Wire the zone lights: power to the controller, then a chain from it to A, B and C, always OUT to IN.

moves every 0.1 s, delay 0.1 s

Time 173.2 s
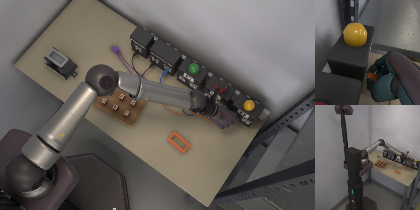C573 R574851351530588538573504432000t510554617i514577627m507546563r490543556l478542551e459763352

R501500497t503502499i502482497
R500499500t498506497i496505499l500500501
Rt497506497i497509500
Rt499504497i498507499
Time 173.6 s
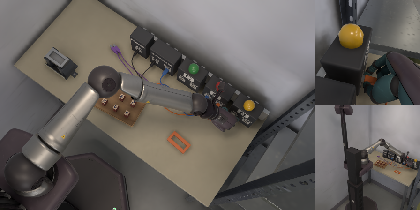C573 R575852349529587539574505433000t511547620i516572627m507546563r490543556l478542550e461761350

hold
Rt500501499
Ri499499500
Ri499496501
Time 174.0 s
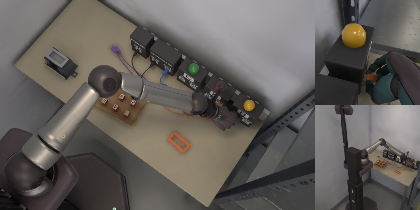C573 R575852350529587539575505434000t510549617i514579626m507546562r490544556l478542551e462760349

hold
Rt501503499i500496500
R500499498
R499499496
R499499494t500504498
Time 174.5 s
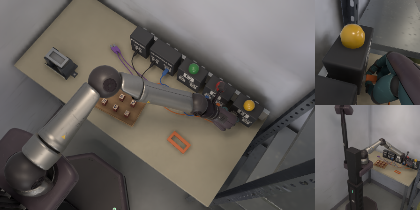C573 R575851349529587539575505434000t510549618i513575627m507546562r490544556l478542551e462760349

R499499491t500505498i500498500
R499499490
R499499489t500506497
R500499489
